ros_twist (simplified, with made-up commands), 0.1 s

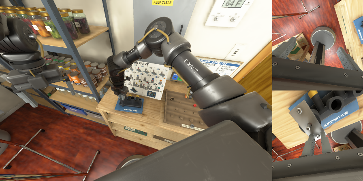R 547 -65 977, 0 0 -100, -75 -67 0, 17. L 436 196 1232, -10 11 -99, 25 -96 -13, 110. Head -20 48. Camera 125 -27 1512, 63 -23 -74, -34 -94 0

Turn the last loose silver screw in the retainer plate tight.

right_twist: {linear: {x: -0.003, y: -0.008, z: -0.001}, angular: {x: 0.00, y: -0.01, z: 1.01}}
right_gripper: {position: 0.017}
left_twist: {linear: {x: 0.000, y: 0.000, z: 0.000}, angular: {x: 0.00, y: 0.00, z: 0.00}}
left_gripper: {position: 0.110}
head: {pan: 0.00, tilt: 0.00}
